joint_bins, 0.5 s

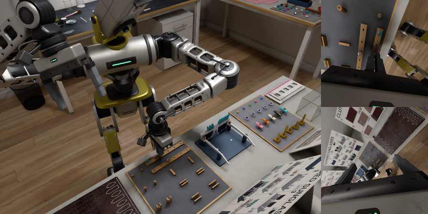R joints 123 41 -73 95 -75 103 -93, 431 -152 433, 40 19 -90, -36 -87 -34, 110. L joints 88 27 -101 112 84 -80 12, 365 57 44, 0 0 -100, -96 -28 0, 4. Torso joints 346. Base. Camera 935 -95 799, -72 21 -66, 32 94 -5

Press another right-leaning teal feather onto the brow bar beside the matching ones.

128 128 128 127 128 128 128 255 151 137 143 136 156 112 123 1 128 128 128 128
